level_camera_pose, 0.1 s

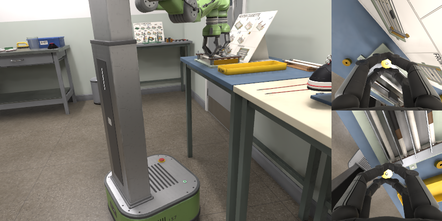R 232 166 1262, 0 100 0, 97 0 -23, 0, tips 19 0 145, 18 6 146, -18 1 144, -18 -6 146. L 345 167 1516, 0 100 0, 82 -1 -57, 0, tips 19 4 146, 18 -3 144, -18 -4 145, -18 3 144. Base. Camera 1055, -2 35 94, 100 6 0
R558542565500600500597500477000t500500500i500500500m500500500r500500500 L586542629500600500582499443000t500500500i500500500m500500500r500500500 B500500500

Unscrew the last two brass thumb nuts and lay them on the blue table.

R558541565500600500585500448012t499485502i500510500m500515502r500490500 L587541629500600499560499420012t499512500i500487502m500488501r500513502
